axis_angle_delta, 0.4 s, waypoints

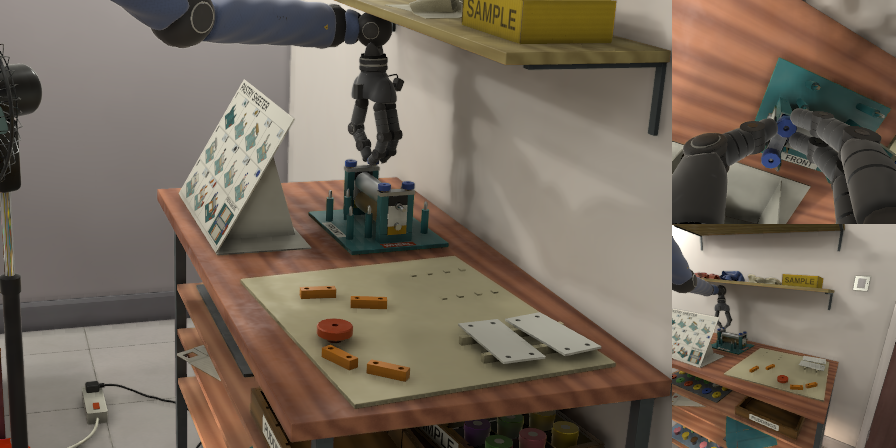R 989 -458 904, -1 -5 -100, -34 -94 5, 13, tips 0 -19 176, 15 17 177, -15 17 178. Base. Camera -1007 -1558 1464, 82 49 -30, 52 -85 4

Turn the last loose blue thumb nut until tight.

position: 0.0 -0.1 0.7; rotation: 0.00 0.00 1.00 25.5; gripper: 2.1; thumb: 0.0 -0.3 0.0; index: 0.0 0.4 0.0; middle: 0.0 0.4 0.0
base: 0.0 0.0 0.0
